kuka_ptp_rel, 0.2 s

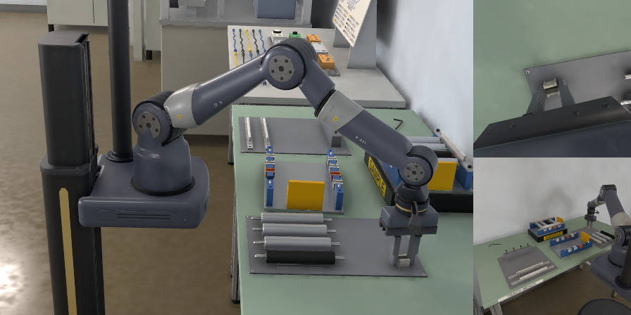R joints 27 65 50 0 65 56, 601 -278 15, 0 0 -100, -99 -11 0, 28. Torso joints 523. Base. Camera 181 -1448 756, 4 92 -40, 100 -3 4

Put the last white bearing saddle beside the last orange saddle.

GRIP(0.3)
